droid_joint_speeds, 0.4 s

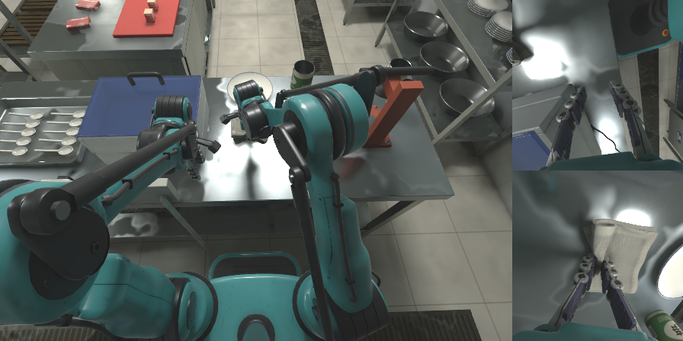R joints -19 42 137 -4 80 112, 608 4 27, 17 -1 -98, 98 -4 17, 12. L joints -2 8 134 0 90 88, 420 169 121, 0 1 -100, -100 6 0, 47. Torso joints 109. Camera 46 -1 798, 47 -1 -88, -3 -100 0

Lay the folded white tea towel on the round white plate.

[0.00, 0.00, 0.00, 0.00, 0.00, 0.00, 0.95, 0.00, 0.00, 0.00, 0.00, 0.00, 0.00, 0.60, 0.000]
